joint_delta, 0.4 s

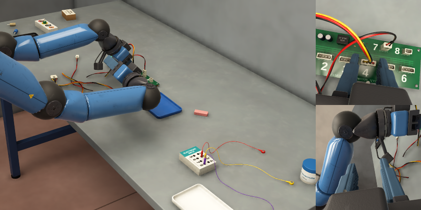R joints -6 38 43 92 -86 -50, 630 71 151, -4 100 3, 67 5 -74, 38. L joints -2 34 64 -6 -62 10, 767 214 40, 59 7 -80, 12 -99 0, 31. Torso joints 664. Camera 42 -1247 859, 43 74 -51, 88 -48 4

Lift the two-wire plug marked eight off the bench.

L499495529501476498506
